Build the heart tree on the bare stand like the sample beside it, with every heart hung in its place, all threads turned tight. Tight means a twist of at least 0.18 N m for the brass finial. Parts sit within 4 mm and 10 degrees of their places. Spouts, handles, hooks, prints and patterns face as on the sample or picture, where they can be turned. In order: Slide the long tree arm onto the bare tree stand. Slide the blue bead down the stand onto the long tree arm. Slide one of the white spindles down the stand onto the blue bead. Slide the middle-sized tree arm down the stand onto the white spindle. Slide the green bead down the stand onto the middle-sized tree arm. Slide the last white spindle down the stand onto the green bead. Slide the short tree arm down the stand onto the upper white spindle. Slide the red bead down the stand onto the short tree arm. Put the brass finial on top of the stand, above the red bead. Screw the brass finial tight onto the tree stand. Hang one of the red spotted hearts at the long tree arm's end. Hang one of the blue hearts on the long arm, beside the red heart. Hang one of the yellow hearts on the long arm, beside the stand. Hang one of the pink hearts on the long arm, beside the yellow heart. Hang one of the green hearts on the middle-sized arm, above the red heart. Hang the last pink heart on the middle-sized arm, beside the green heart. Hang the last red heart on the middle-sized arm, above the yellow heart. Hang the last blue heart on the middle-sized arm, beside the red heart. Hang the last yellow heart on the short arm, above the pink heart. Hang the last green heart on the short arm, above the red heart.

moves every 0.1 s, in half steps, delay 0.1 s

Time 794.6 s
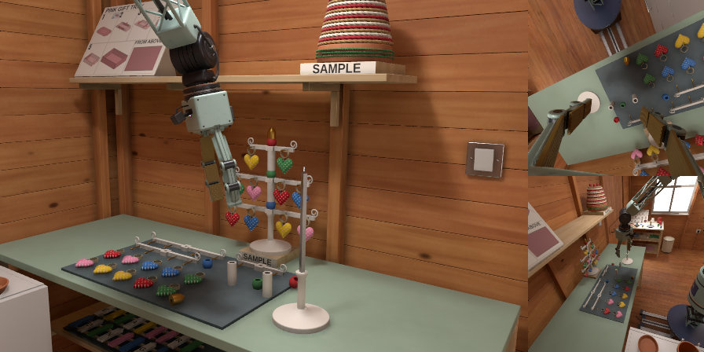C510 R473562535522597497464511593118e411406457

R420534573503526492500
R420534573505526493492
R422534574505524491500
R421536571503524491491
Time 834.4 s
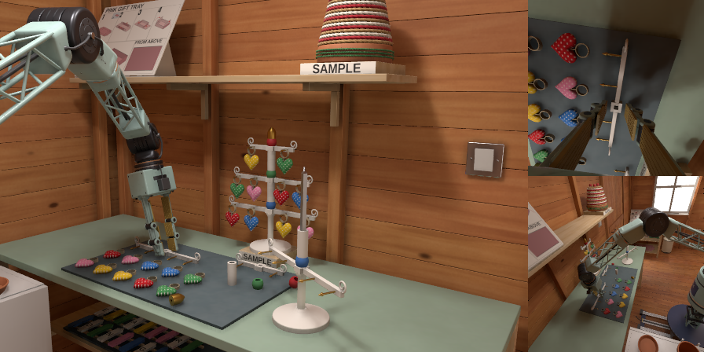C510 R425617606521597485556500583045e391470522

R500500500500500500500
hold
hold
hold
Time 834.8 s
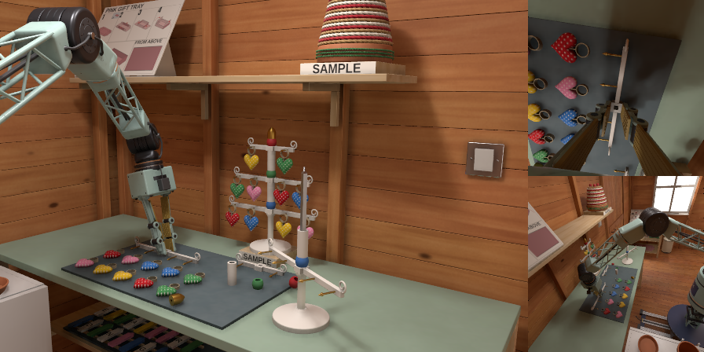C510 R425617606521597485556500583025e391470522

hold
hold
R500492500
R500482500
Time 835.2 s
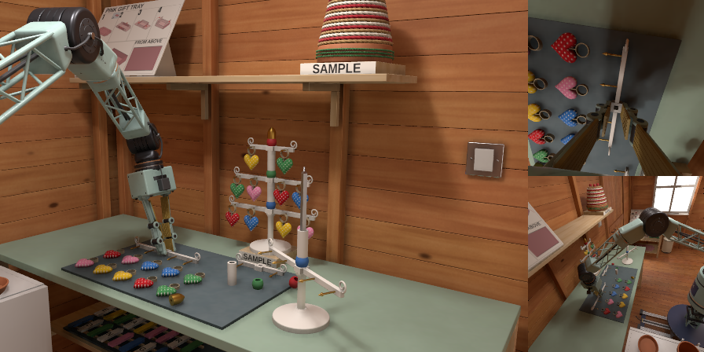C510 R425617606521597485556500583025e391470522

R499464496
R496452488
R489444471500504500500
R484446451
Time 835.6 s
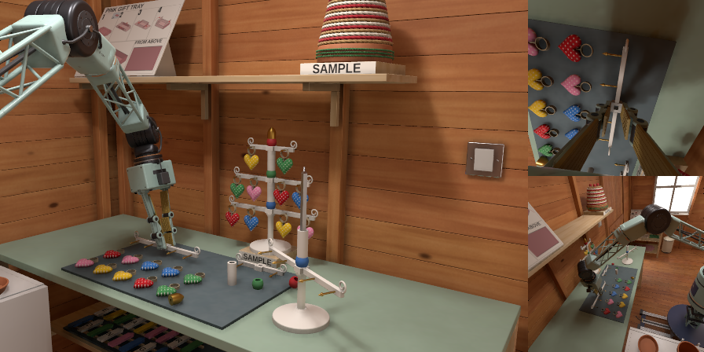C510 R424610605521597486556499583025e390462518

R479448429497506501500
R482450415497510501500
R499450410497512501500
R519446413495510502500
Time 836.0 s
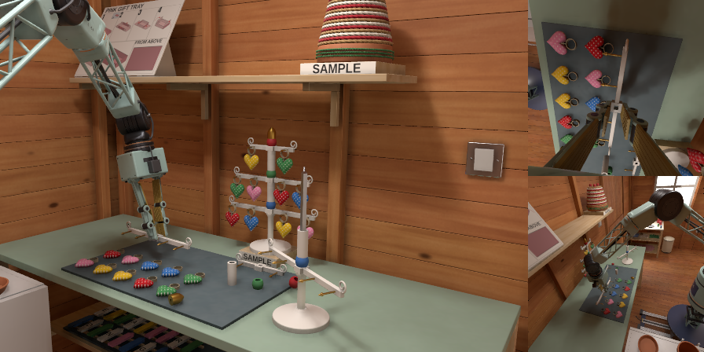C510 R421599590521597487560498580025e388444506

R543440422495510502500
R560436428495512502500
R570432432496512501500
R571434434496510501500
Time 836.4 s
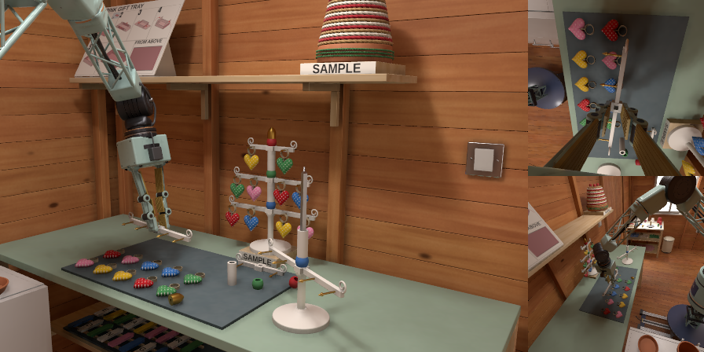C510 R430587574519597485566499575025e395431494

R573432435496510499500
R573434433496510499500
R573432433496510499500
R573432433496510499500
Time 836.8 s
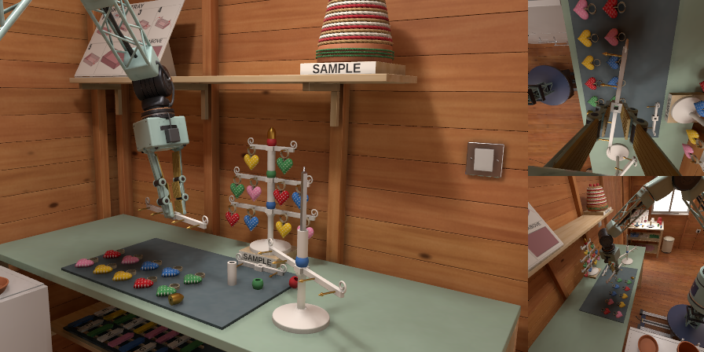C510 R444573560518597483571499571025e402421481

R573432435496510499500
R573432435496510499500
R573432433496512499500
R573432433496512499500
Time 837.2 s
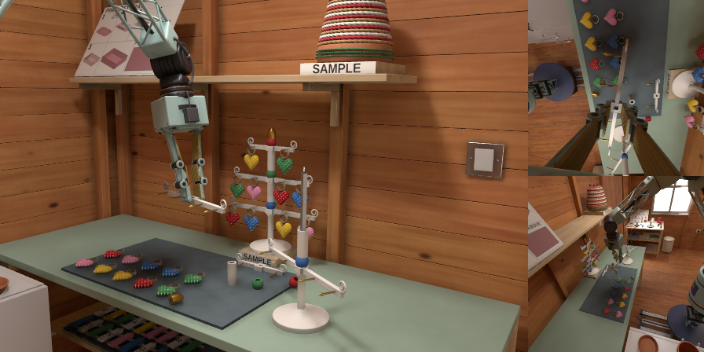C510 R459559547516597482575499566025e407413468

R573432433496510499500
R573432435496510499500
R573434433496510499500
R573434433496510499500
